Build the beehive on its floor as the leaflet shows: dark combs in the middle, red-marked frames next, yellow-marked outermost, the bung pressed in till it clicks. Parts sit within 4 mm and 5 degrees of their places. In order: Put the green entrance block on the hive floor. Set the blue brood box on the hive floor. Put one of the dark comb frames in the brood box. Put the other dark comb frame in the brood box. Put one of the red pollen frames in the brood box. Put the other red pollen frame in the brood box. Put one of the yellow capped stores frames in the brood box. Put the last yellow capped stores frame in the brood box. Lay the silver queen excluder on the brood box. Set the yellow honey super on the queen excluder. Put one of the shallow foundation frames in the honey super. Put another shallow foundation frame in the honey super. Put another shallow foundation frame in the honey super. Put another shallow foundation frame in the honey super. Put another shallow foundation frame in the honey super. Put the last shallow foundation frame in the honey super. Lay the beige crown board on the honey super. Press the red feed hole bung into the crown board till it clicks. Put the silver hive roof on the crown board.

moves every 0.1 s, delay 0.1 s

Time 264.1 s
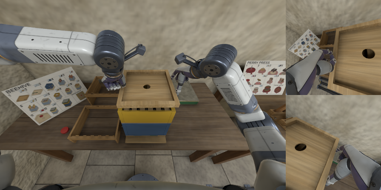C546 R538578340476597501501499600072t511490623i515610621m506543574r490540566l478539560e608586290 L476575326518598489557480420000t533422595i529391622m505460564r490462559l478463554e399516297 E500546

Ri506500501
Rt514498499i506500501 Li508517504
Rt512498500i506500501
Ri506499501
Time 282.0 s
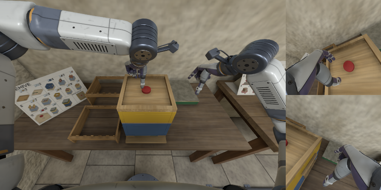C546 R562574340475597502505499600072t515487623i515604624m506543574r490540566l478539560e625579273 L496567338500600500529500404063t515492624i524415625m506415625r490460566l479461559e421510302 E500546

Le515459472
Le519461470
Le522464468
Le526467467
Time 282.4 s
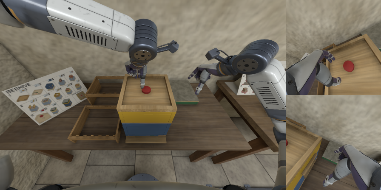C546 R562575340475597502505499600072t515487623i515604624m506543574r490540566l478539560e625579273 L495568338500600500529500404063t515492624i524415625m506415625r490460566l479461559e427493291 E500546

Le528470467
Le531474467
Le534478466
Le534482467
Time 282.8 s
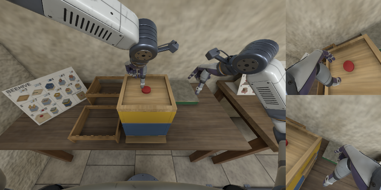C546 R562574340475597502505499600072t515487623i515604624m506543574r490540566l478539560e625579274 L495567338500600500529500404063t515492624i524415625m506415625r490460566l479461559e438480278 E500546

Le523490479
hold
hold
hold
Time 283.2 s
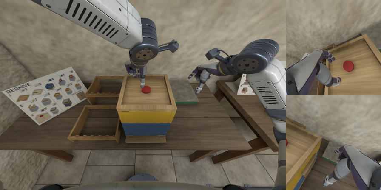C546 R562574340475597502505499600072t515487623i515604624m506543574r490540566l478539560e625579274 L495567338500600500529500404063t515492624i524415625m506415625r490460566l479461559e447475269 E500546

hold
hold
Re507489495
Re513477490
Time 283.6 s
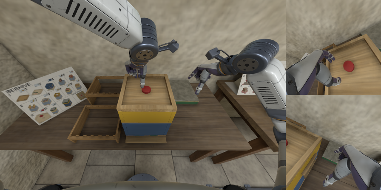C546 R562574340475597502505499600072t515487623i515604624m506543574r490540566l478539560e625579274 L495567338500600500529500404063t515492624i524415625m506415625r490460566l479461559e447475269 E500546

Re515470487
Re514470487
Re512472488
Re509475490
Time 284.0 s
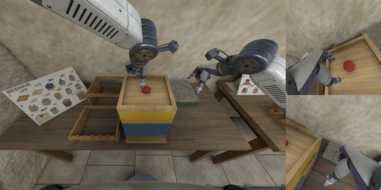C546 R562574340476597502505499600072t515487623i515604624m506543574r490540566l478539560e630568269 L495567338500600500529500404063t515492624i524415625m506415625r490460566l479461559e447475269 E500546

Re507477491
Re506477491
Re505479492
Re504480493
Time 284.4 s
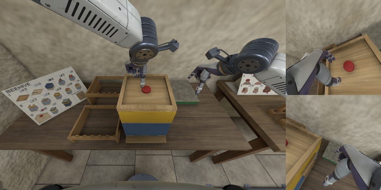C546 R562574340475597502505499600072t515487623i515604624m506543574r490540566l478539560e634558265 L495567338500600500529500404063t515492624i524415625m506415625r490460566l479461559e447475269 E500546

Re503482494 Le502499500
Re502483493
Re501483494
Re501484495
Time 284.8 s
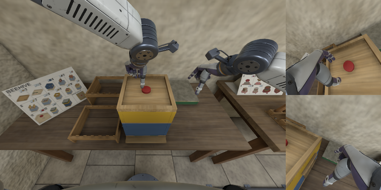C546 R562574340475597502505499600072t515487623i515604624m506543574r490540566l478539560e635551263 L495567338500600500529500404063t515492624i524415625m506415625r490460566l479461559e448475269 E500546

Re501483494
Re500485496
Re499484496
Re499484496
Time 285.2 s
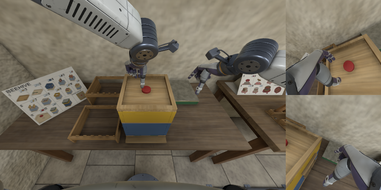C546 R562574340475597502505499600072t515487623i515604624m506543574r490540566l478539560e635544260 L495567338500600500529500404063t515492624i524415625m506415625r490460566l479461559e448475269 E500546

Re499483495
Re498483496
Re498484496
Re497483496
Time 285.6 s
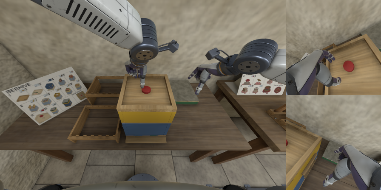C546 R562574340475597502505499600072t515487623i515604624m506543574r490540566l478539560e635537258 L495567338500600500529500404063t515492624i524415625m506415625r490460566l479461559e448475269 E500546

Re497481495
Re496480495
hold
hold
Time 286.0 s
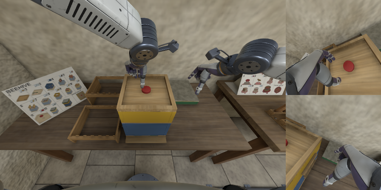C546 R562574340475597502505499600072t515487623i515604624m506543574r490540566l478539560e634529257 L495567338500600500529500404063t515492624i524415625m506415625r490460566l479461559e448475269 E500546

hold
hold
Lt516491501i501490499m500496501r500500502
Lt544468494i501474494m500481501r499500517l500501504
Lt554445477i502456483m500458495r496474548l497492529
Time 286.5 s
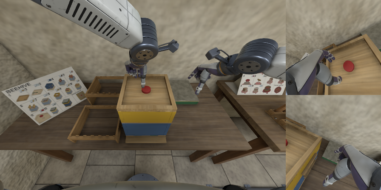C546 R562574340475597502505499600072t515487623i515604624m506543574r490540566l478539560e633528256 L495567338500600500529500404062t525488625i524409625m506412626r490460567l479461560e447475268 E500546

Lt536430460i502456476m499449485r492422545l487458544
Lt499434456i501474483m498460482r493403514l478427526
Lt485458471m499480486r496425483l484430499
Lt487482487i500495494m499490491r500474487l494462487
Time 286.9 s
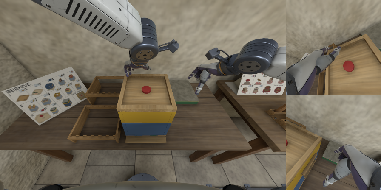C546 R562574340475597502505499600072t515487623i515604624m506543574r490540566l478539560e633528256 L495567338500600500529500404034t568408582i526362602m505356611r482375613l461406603e448475268 E500546

Lt493495498i501500500m500503502r501497497l500486489
Lt494506509i502507507m500550520r502529516l501503502
Lt489514516i502522517m501598499r505578508l507542513
Lt481520516i502526518m501594457r507595467l516576493
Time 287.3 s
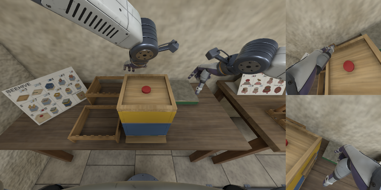C546 R562574340475597502505499600072t515487623i515604624m506543574r490540566l478539560e633528256 L495567338500600500529500404012t555401581i528365605m505384624r484380615l460386594e448475269 E500546

Lt480514508m499553442r505566441l516569461
Lt486510505i500510505m500513463r502522452l517532454
Lt494503499i500505502l505504471
Lt498503501m500500494l500499492
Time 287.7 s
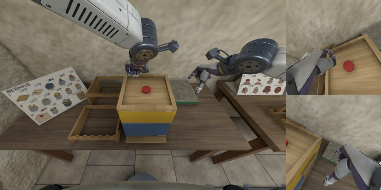C546 R562574340475597502505499600072t515487623i515604624m506543574r490540566l478539560e633528256 L495567338500600500529500404000t534419594i529388620m505461569r490464563l478463561e448475268 E500546

Lt500502501m500499495r500500498l500500497
Lt500502501r500499497l500500498 B500496500
B500490501
B500482503
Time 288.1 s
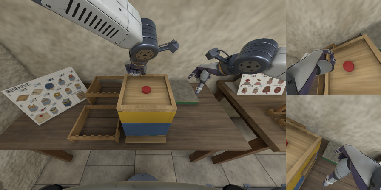C546 R562574340476597502505499600072t515487623i515604624m506543574r490540566l478539560e634528256 L496567338500600500529500404000t533421594i529390621m505460564r490463560l478463555e448475268 E500546

B500474504
B500467504
B500461504
B500454505
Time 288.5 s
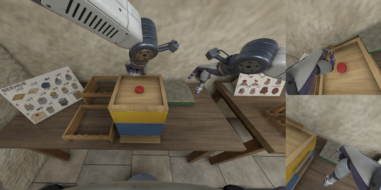C546 R562574340476597502505499600072t515487623i515604624m506543574r490540566l478539560e632528256 L495567338500600500529500404000t533422594i529390621m505460564r490463559l478462554e446475269 E500546

B499448507
B499443508
B499440508
B498436508
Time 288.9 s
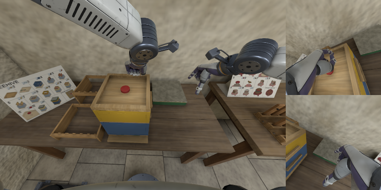C546 R562574340476597502505499600072t515487623i515604624m506543574r490540566l478539560e634528256 L496567338500600500529500404000t533422594i529390621m505460564r490463559l478462554e448475269 E500546

B497432508
B497430508
B497429509
B496429509
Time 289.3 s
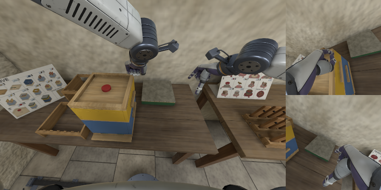C546 R562574340475597502505499600072t515487623i515604624m506543574r490540566l478539560e634528256 L495567338500600500529500404000t533422594i529390621m505460564r490463559l478462554e448475269 E500546

B496428509
B495429509
B494430509
B495433509
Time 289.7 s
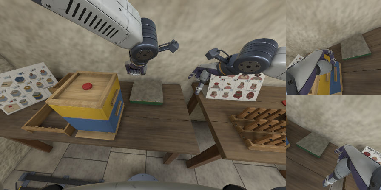C546 R562574340475597502505499600072t515487623i515604624m506543574r490540566l478539560e630528256 L495567338500600500529500404000t533422594i529390621m505460564r490463559l478462554e444475269 E500546

B495436508
B494440507
B494445507
B495450507
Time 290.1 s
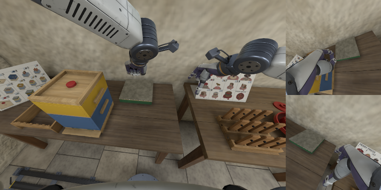C546 R562574340475597502505499600072t515487623i515604624m506543574r490540566l478539560e630528256 L495567338500600500529500404000t533422594i529390621m505460564r490463559l478462554e444475269 E500546

B495456506
B495462505
B496468504
B497476503
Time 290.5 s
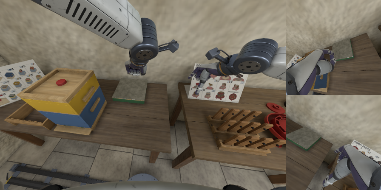C546 R562574340475597502505499600072t515487623i515604624m506543574r490540566l478539560e631528256 L495567338500600500529500404000t533422594i529390621m505460564r490463559l478462554e445475269 E500546

B498483502
B499490501
hold
hold
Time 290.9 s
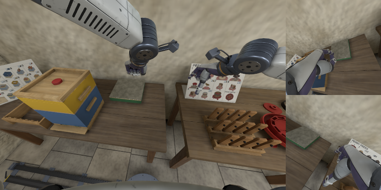C546 R562574340475597502505499600072t515487623i515604624m506543574r490540566l478539560e633528256 L495567338500600500529500404000t533422594i529390621m505460564r490463559l478462554e447475269 E500546

hold
R500502500 L500502500
R501508500e500508500 L501508500e500508500
R501515500e500515500 L501515500e500515500
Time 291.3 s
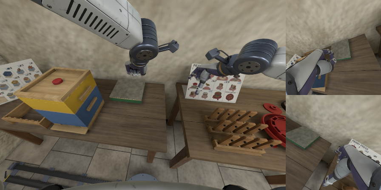C546 R562575340476597502505499600072t515487623i515604624m506543574r490540566l478539560e634528256 L496567338500600500529500404000t533422594i529390621m505460564r490463559l478462554e448475269 E500546

R500521500e500520500 L500521500e500520500
R499525500e500522500 L500524500e502521501
R499525500e500523500 L499525500e502522501
R500524500e500523500 L500524500e501522501
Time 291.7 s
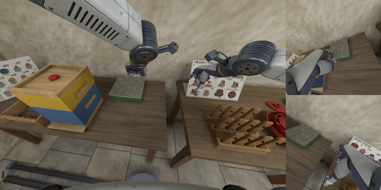C546 R562576340475597502505499600072t515487623i515604624m506543574r490540566l478539560e634528256 L495568338500600500529500404000t533422594i529390621m505460564r490463559l478462554e448474269 E500546

R501522500e500522500 L501523500e500522501
R501522500e500522500 L501522500e500522500
R500521500e500522500 L500521500e500522500
R500520500e500521500 L500520500e499521499
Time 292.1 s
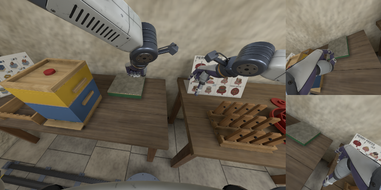C546 R562576340475597502505499600072t515487623i515604624m506543574r490540566l478539560e634528256 L495569338500600500529500404000t533422594i529390621m505460564r490463559l478462554e448475269 E500546

R500522500e500521500 L500522500e500522500
R500522500e500522500 L500522500e500522500
R500522500e500522500 L500522500e500522500
R500521500e500522500 L500521500e500521500
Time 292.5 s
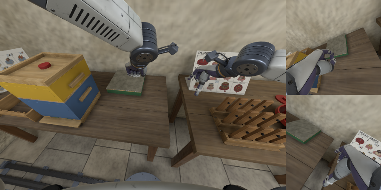C546 R562576340475597502505499600072t515487623i515604624m506543574r490540566l478539560e634528256 L495569338500600500529500404000t533422594i529390621m505460564r490463559l478462554e448474269 E500546

R500520500e500521500 L500520500e500521500
R500520500e500521500 L500520500e499521500
R500519500e500520500 L500519500e499521499
R500515500e499519500 L500515500e497520498
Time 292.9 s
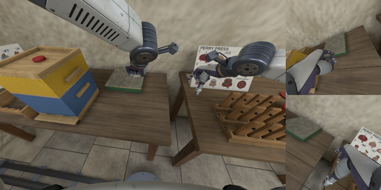C546 R562576340475597502505499600072t515487623i515604624m506543574r490540566l478539560e634528256 L496569338500600500529500404000t533422594i529390621m505460564r490463559l478462554e448475269 E500546

R500509500e499513500 L500509500e498514498
hold
hold
hold
